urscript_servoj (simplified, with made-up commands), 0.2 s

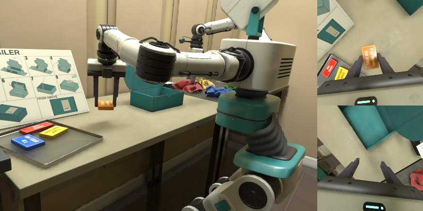R joints 139 30 -127 105 -52 72 9, 427 -139 151, 4 3 -100, 74 -67 1, 84. L joints 103 87 -91 106 -83 87 -15, 425 436 94, 21 -14 -97, -56 -83 -1, 55. Torso joints 253. Base. Camera -286 968 334, 62 -74 -26, -75 -66 8
right: servoj([2.4175, 0.5162, -2.2125, 1.8395, -0.9145, 1.2556, 0.1587])
right: rq_move(88)
left: servoj([1.7986, 1.5140, -1.5953, 1.8431, -1.4438, 1.5172, -0.2598])
left: rq_move(145)
set_torso([0.253])
set_base([0.000, 0.000, 0.0000])

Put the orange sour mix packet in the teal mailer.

right: servoj([2.3691, 0.5600, -2.1893, 1.6854, -0.9366, 1.3784, -0.2169])
right: rq_move(164)
left: servoj([1.9603, 1.4057, -1.7647, 1.9070, -1.4454, 1.4694, -0.0243])
left: rq_move(150)
set_base([0.000, 0.000, -0.0002])
